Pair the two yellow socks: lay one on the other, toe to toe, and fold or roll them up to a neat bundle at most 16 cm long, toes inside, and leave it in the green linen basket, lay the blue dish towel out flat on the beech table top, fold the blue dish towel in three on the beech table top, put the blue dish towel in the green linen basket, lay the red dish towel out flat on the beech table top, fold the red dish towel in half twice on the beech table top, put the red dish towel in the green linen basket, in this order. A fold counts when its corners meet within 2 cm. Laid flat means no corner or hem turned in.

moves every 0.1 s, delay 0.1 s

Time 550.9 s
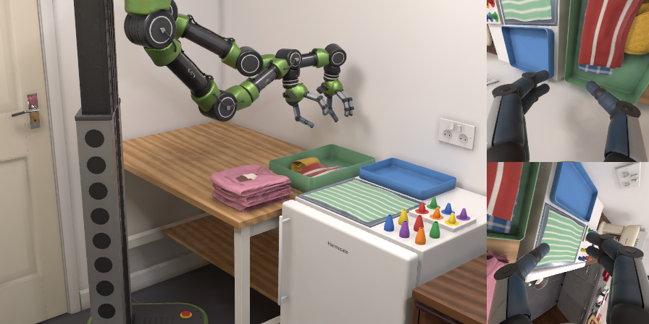C519 R558671851567569473564427475055t500463645i512536647m488536647e467647809 L587682901531586460447550568055t500536646i512464647m488464647e492627893

B444500499
B439500499
B439500499
B443500500
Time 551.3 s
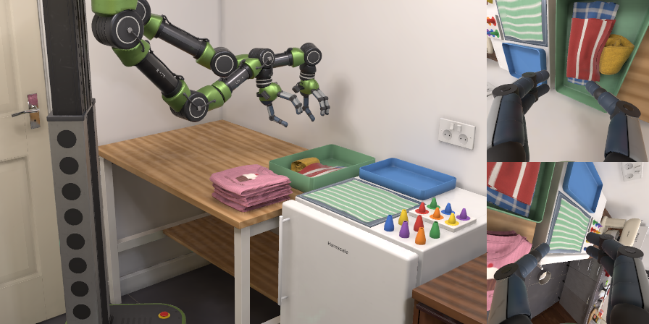C519 R534669850568568473563427475055t500463645i512536647m488536647e441647807 L563681899531586460447551568055t500536646i512464647m488464647e467627892

B450500500
B459500499
B471500499
B484500500
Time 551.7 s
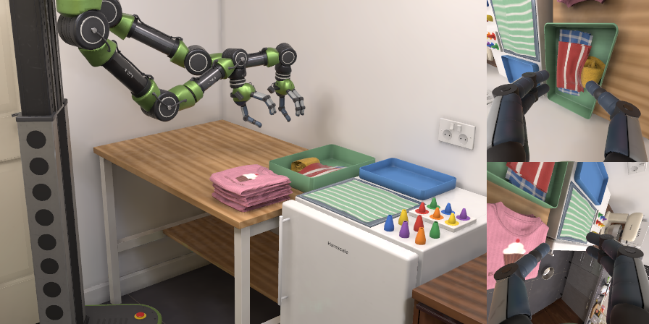C519 R513669848568568472563427474055t500463645i512536647m488536647e423647807 L543681898531586460447551568055t500536646i512464647m488464647e449626891

hold
hold
hold
hold
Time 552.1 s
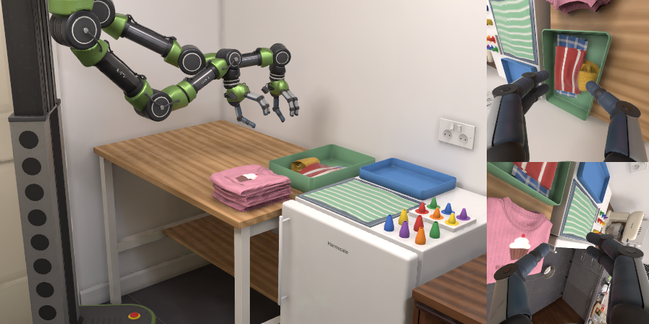C519 R512670848567568472564427474055t500463645i512536647m488536647e422647807 L542682898531586460447550568055t500536646i512464647m488464647e448626891

hold
hold
hold
hold
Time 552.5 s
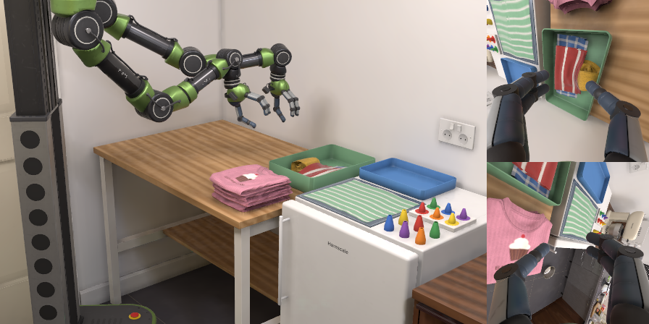C519 R511669848568568473563427474055t500463645i512536647m488536647e422647807 L541681898531586460447551568055t500536646i512464647m488464647e448627891

hold
hold
hold
hold
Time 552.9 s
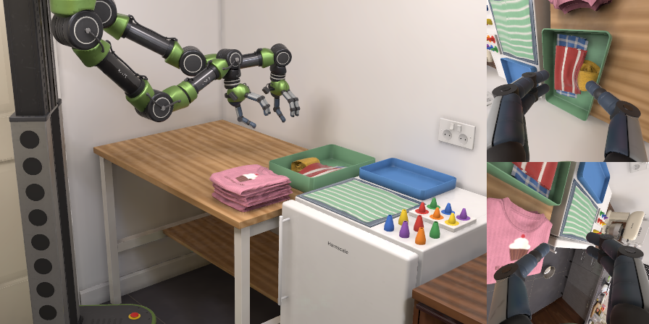C519 R512670848568568472563427474055t500463645i512536647m488536647e422647807 L541682898531586460447550568055t500536646i512464647m488464647e448626891

hold
hold
hold
hold
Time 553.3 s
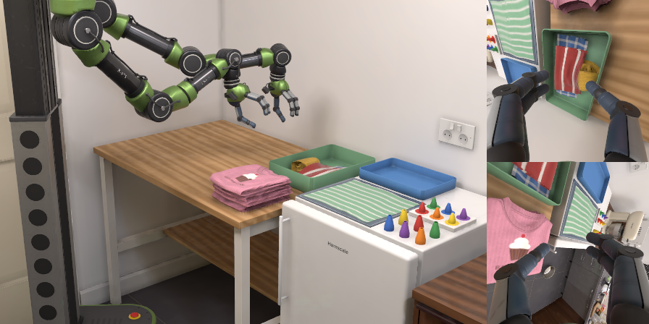C519 R512670848568568472563427474055t500463645i512536647m488536647e422647807 L541681898531586460447550568055t500536646i512464647m488464647e448626891

hold
hold
hold
hold
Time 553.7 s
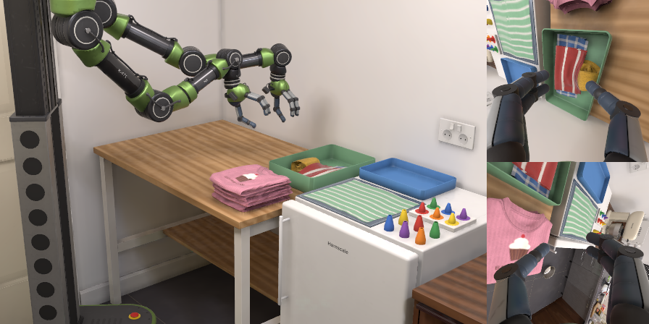C519 R512670848568568472563427474055t500463645i512536647m488536647e422647807 L541681898531586460447550568055t500536646i512464647m488464647e448626891

hold
hold
hold
hold
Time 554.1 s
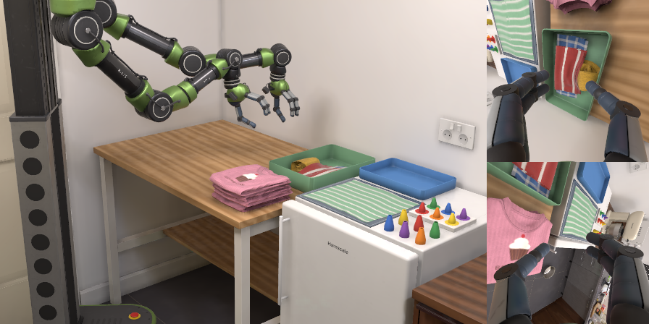C519 R512670848568568472563427474055t500463645i512536647m488536647e422647807 L541681898531586460447550568055t500536646i512464647m488464647e448626891

done
